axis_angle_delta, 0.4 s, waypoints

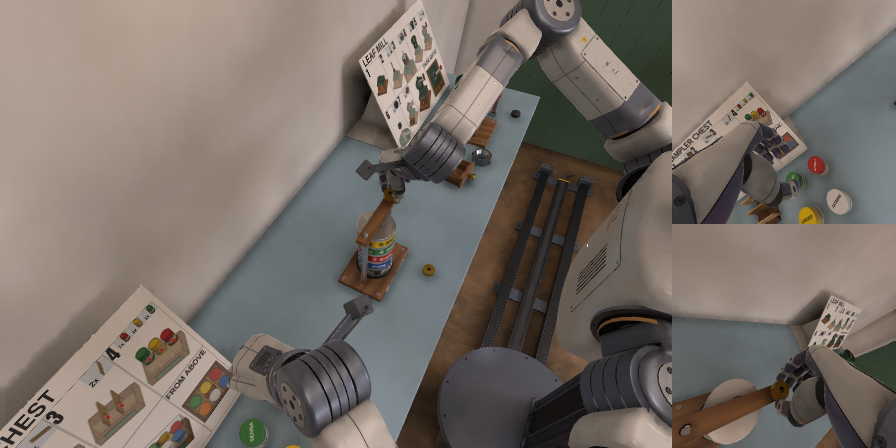R 501 -12 1059, 1 0 -100, 70 -72 1, 19, tips 8 29 123, 21 63 125, 4 62 124, -13 61 122, -28 63 109. L 489 405 1067, 0 0 -100, -100 5 0, 41, tips 15 -19 124, 21 -74 125, 4 -75 125, -13 -75 122, -28 -77 110. Base. Camera 311 505 1657, 33 -52 -79, -87 -50 -3

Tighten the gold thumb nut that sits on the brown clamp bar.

right position: 0.1 -0.1 0.0; rotation: 0.03 0.13 -0.99 3.3; gripper: 0.4; thumb: 1.5 1.9 -0.6; index: -0.1 -0.9 -0.3; middle: 0.0 -0.2 -0.1; ring: 0.0 0.0 0.0; little: 0.0 0.0 0.0
left position: 0.0 -0.1 0.0; gripper: 4.0; thumb: 0.0 0.0 0.0; index: 0.0 0.0 0.0; middle: 0.0 0.0 0.0; ring: 0.0 0.0 0.0; little: 0.0 0.0 0.0
base: 0.0 0.0 0.0
